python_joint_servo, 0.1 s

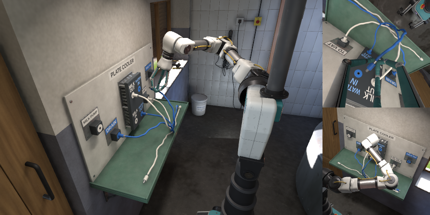R joints 114 61 -90 129 95 -88 -33, 531 -219 299, 32 7 -94, -20 98 1, 4, tips 0 -12 198, -1 5 199, -2 7 196. Torso joints 374. Base. Camera 100 709 782, 35 -79 -50, -92 -38 -4
arm.servo_j([1.992, 1.072, -1.573, 2.253, 1.653, -1.528, -0.579])
arm.gripper.move(0.004)
arm.move_thumb(0.000, -0.012, 0.198)
arm.move_index(-0.001, 0.005, 0.199)
arm.move_middle(-0.002, 0.007, 0.196)
torso.move(0.374)
base.move(0.000, 0.000, 0.000)

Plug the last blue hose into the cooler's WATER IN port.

arm.servo_j([1.965, 1.031, -1.591, 2.155, 1.611, -1.525, -0.598])
arm.gripper.move(0.063)
arm.move_thumb(0.000, 0.024, 0.180)
arm.move_index(-0.044, -0.025, 0.166)
arm.move_middle(0.034, -0.019, 0.171)
base.move(0.000, 0.000, -0.001)
